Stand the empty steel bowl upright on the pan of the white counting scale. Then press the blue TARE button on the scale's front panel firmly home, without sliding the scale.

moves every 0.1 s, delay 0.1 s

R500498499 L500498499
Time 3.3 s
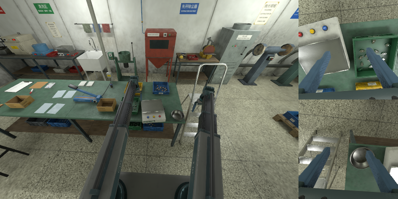C543 R609677403500600499400500505080e598614379 L463677442499600500400499506080e463614417

R498498500501497500500 L499498498501500500500
R495498503502493500500 L497498496502500500500
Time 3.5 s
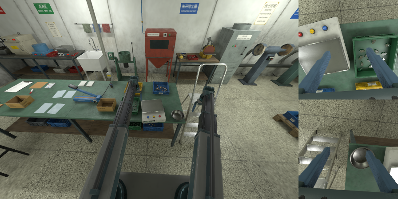C543 R608677403500600500400500503080e597614379 L463677442499600500400499506080e463614416

R492498505503489499500 L495498493503499500500
R490498507504486499500 L495498492504499500500
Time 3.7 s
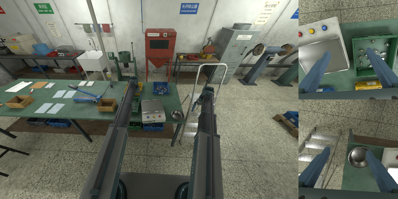C543 R607677404500600501400500498080e597614379 L462677441499600502400499505080e462614415

R489498508504484498500 L494498491505499500500
R489497508504483498500 L494497491505499500500
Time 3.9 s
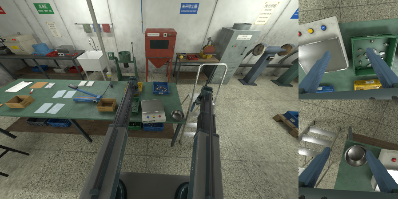C543 R604677406501600505401502483080e593614379 L461677439499600506400499504080e461614410

R489497509505483498500 L494497491504499500500
R489497509505483498500 L494498491504499500500
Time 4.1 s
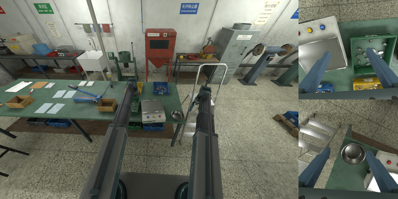C543 R603677408502600508404504473080e592614379 L460677438499600509400499504080e460614408

R489498508504483497500 L494498492505499500500
R488497508504483497500 L494497491505499500500
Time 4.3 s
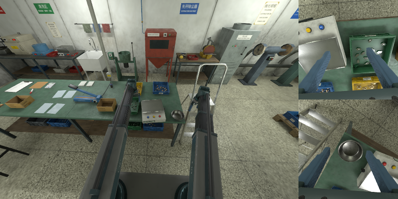C543 R600677410502599511408507461080e590614378 L459677436499599512400499503080e459614404

R488496509505483497500 L493497491505499500500
R489496508504484497466 L493496491505499500500
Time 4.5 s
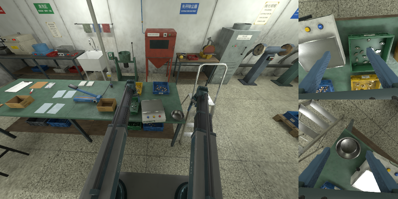C543 R597677413503599516416511447080e586614378 L457677434499599516400499502080e458614398

R489496508504484496500 L494496491504499500500
R489496509504484496500 L495496491504499500500
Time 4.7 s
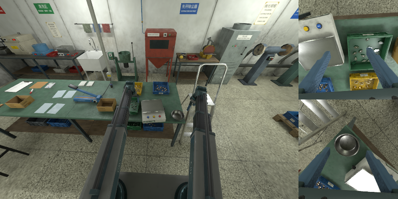C543 R595676414504598518422514439080e585614378 L456676433499598519400499501080e457614396

R489496508504483496500 L494496491505500500500
R489496508504483495500 L494496491505500500500
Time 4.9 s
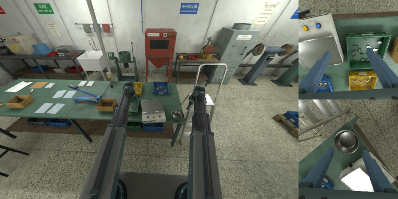C543 R593676416504598521431518430057e583614378 L455676431499598522400499501080e456614392

R489496508504484495500 L494496491505499500500
R489496509504484495500 L494496491505499500500
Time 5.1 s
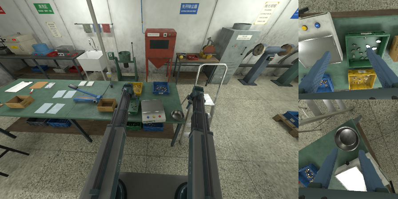C543 R590675418505597525441523422046e580614378 L454675429499597526400499500080e455614388

R488496509504484495500 L494496491504499500500
R488495508505484494500 L494496491504499499500
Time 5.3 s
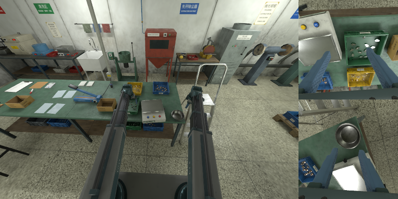C543 R588675421505596528452527416046e578614378 L452675427499596529400499500080e454614384

R489495508504484494500 L494495491505499499500
R489495508504484494500 L494495491505499500500
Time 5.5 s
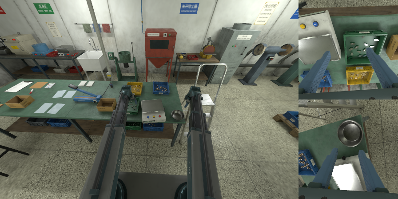C543 R585674423506595532464532412046e575614377 L451674426499595532400500499080e453614381

R491495507503486495500 L495496492504499500500
R493496504502490496500 L497496494503499500500
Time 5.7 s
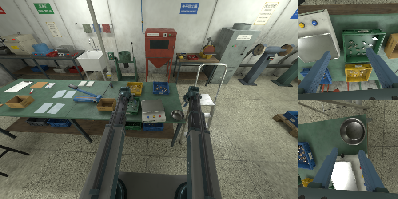C543 R583673425506593535477535409046e573614378 L450673424499593536400500498080e452614377

R496497503502495497500 L498497497
R499497501501498499500 L499498498
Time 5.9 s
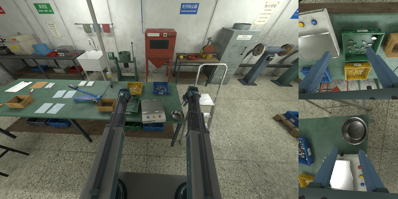C543 R582673426507593537484537409046e571614378 L449673423499593537400500497080e451614374

R500498499
hold
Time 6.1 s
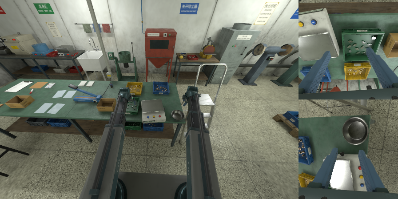C543 R582673426506593537485538409046e571614377 L449673423499593537400500497080e451614374

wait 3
R499498498 L500498498
hold
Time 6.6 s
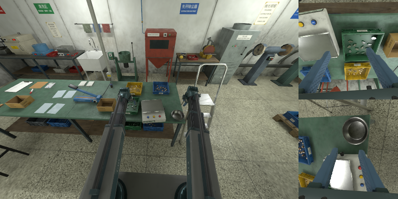C543 R582673426506593537485538409046e572614377 L449673423499593537400500497080e451614374

R500498498
hold
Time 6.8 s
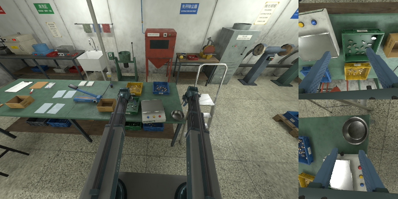C543 R582673426506593537485538409046e571614377 L449673423499593537400500497080e451614374

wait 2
R500501499 L500501499
R500505499e500507500 L500505499e499507500
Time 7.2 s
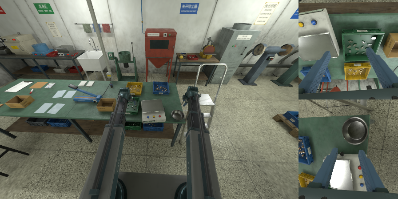C543 R582673426506593537485538409046e571614377 L449673423499593537400500497080e451614374

R500510499e500512500 L500510499e499512500
R500514499e500516500 L499514499e499516500
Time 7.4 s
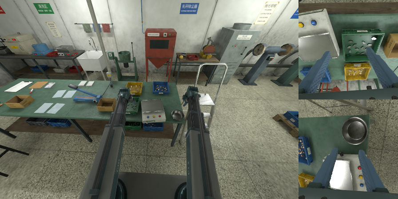C543 R582673426506593537485537409046e572614377 L449673423499593537400500497080e451614374

R499519499e500519501 L499519499e499519501
R499523499e500521503 L500523499e500521502
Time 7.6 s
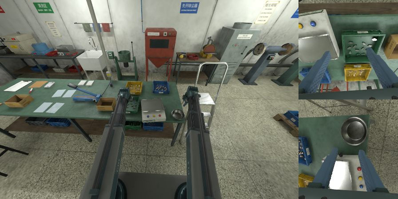C543 R582673426506593537485537409046e572614377 L449673423499593537400500497080e451614374

R500527499e500522504 L500527499e500522504
R500526499e501521503 L500526499e500521503
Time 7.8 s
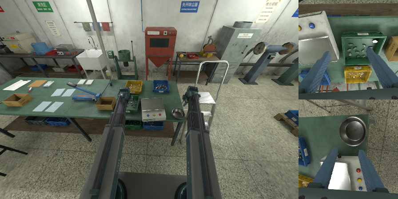C543 R582673426506593536484537408046e572614377 L449673423499593537400500497080e451614374

R500525499e500521502 L500525499e500521501
R500524499e500521501 L500524499e500521500
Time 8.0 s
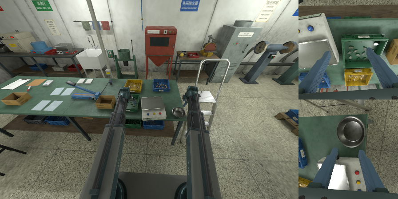C543 R582673426506593535484536408046e572616378 L449673423499593536400500497080e451616375

R500524499e500521500 L500524499e500521500
R500524499e500521500 L500524499e500521500
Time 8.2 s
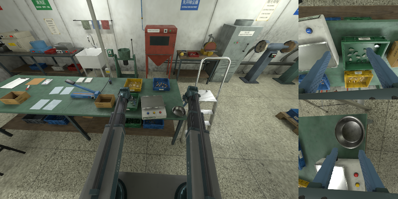C543 R582673426506593536484536408046e572616378 L449673423499593536400500497080e451616375

R500525499e500521502 L500525499e500521501
R500525499e500521502 L500525499e499521501
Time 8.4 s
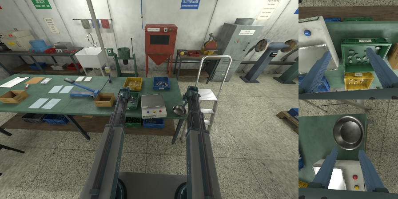C543 R582673426506593536484536408046e572616378 L449673423499593536400500497080e451616375

R500525499e500521501 L500525499e499521501
R500525499e500521501 L500525499e499521500
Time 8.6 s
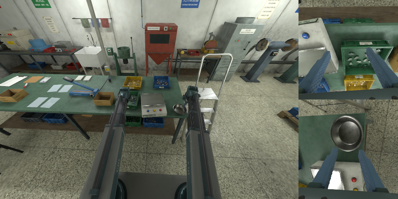C543 R582673426506593535484536408046e572614378 L449673423499593536400500497080e451614375

R499524499e500521501 L499524499e499521500
R499525499e500521501 L499525499e499521501
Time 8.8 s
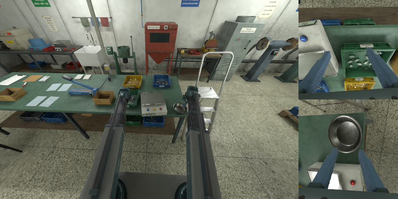C543 R582673426506593535484536408046e572614378 L449673423499593536400500497080e451614375

R500524499e500521501 L500524499e500521500
R500525499e500521501 L500525499e500521500
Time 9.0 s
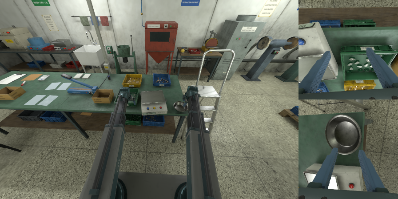C543 R582673426506593535484536408046e572616378 L449673423499593536400500497080e451616375

R500524499e500521501 L500524499e500521500
R500524500e500521501 L500524499e500521500
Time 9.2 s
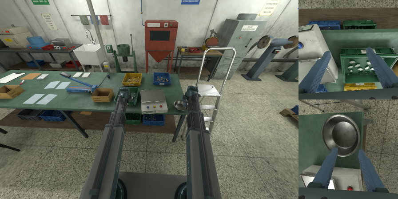C543 R582673426506593535484536408046e572614378 L449673423499593536400500497080e451614375

R500525499e500521501 L500525499e500521501
R500525499e500521501 L500525499e500521501
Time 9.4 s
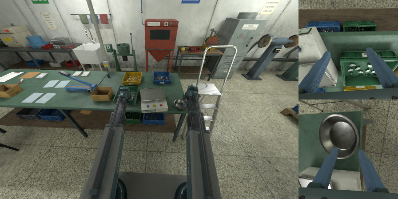C543 R582673426506593536484536408046e572614378 L449673423499593536400500497080e451614375

R500522499e500521499 L500523499e500521499
R500518499e499521497 L500518499e500521496
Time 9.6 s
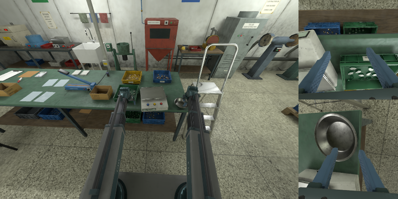C543 R582673426506593536484536408046e572616378 L449673423499593536400500497080e451616375

R500513499e499516497 L500513499e500516497
R500506499e500508499 L500506499e500508499
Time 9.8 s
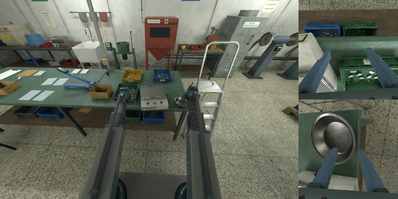C543 R582673426506593537484537409046e572614377 L449673423499593537400500497080e451614374

hold
hold
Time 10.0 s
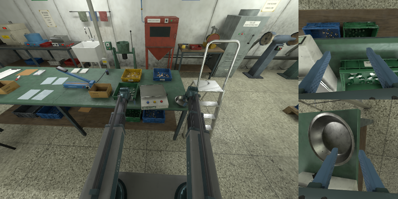C543 R582673426506593537485538409046e572614377 L449673423499593537400500497080e451614374

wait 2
R499500499 L500500499
R499505499e499507500 L500505499e499507500
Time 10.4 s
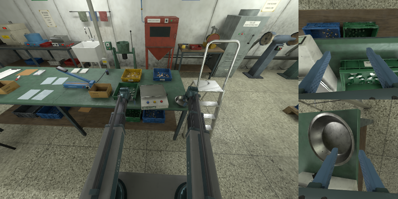C543 R582673426506593537484538409046e571615377 L449673423499593537400500497080e451615374

R500513499e500515500 L500513500e499515500
R500520500e500520502 L499520500e499520501
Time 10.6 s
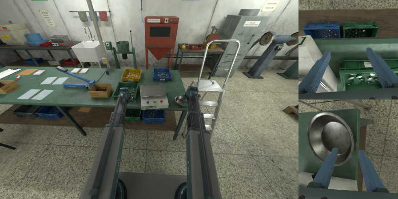C543 R582673426506593537484538409046e571616377 L449673423499593537400500497080e451616374

R500523500e500522502 L499523499e499522502
R500522499e500522501 L500522499e500522500
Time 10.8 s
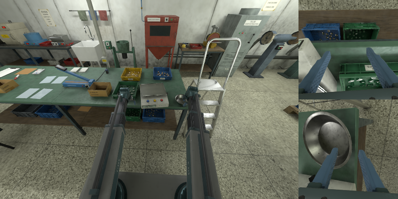C543 R582673426506593537484537409046e571616378 L449673423499593537400500497080e451616374

R500517499e500520498 L500517499501500500500e500520499
R500509499e500511499 L500509499e500511499
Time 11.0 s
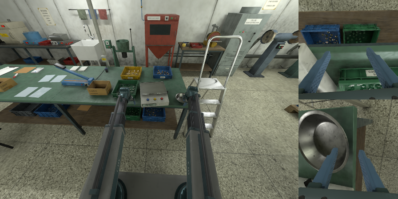C543 R582673426506593537484537408046e572614377 L449673423499593537400500497080e451614374

hold
hold
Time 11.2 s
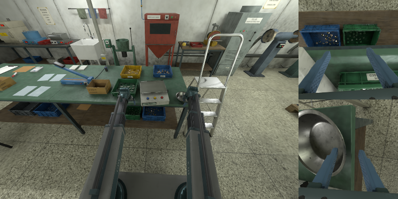C543 R582673426506593537485538409046e571614377 L449673423499593538400500497080e451614374

hold
hold
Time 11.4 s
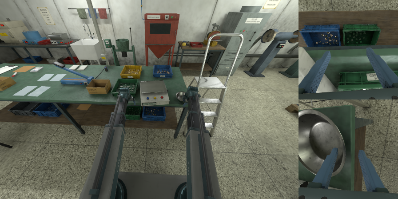C543 R582673426506593537485538409046e572614377 L449673423499593538400500497080e451614374

R500498505
R500498509500500500460
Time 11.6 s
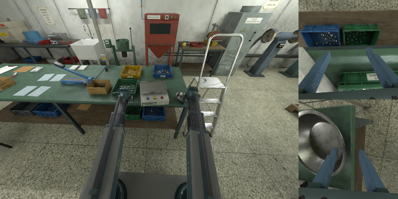C543 R582673426506593537484538409046e572614377 L449673423499593538400500497080e451614374

R500498507500500500460
R500498502500500500460
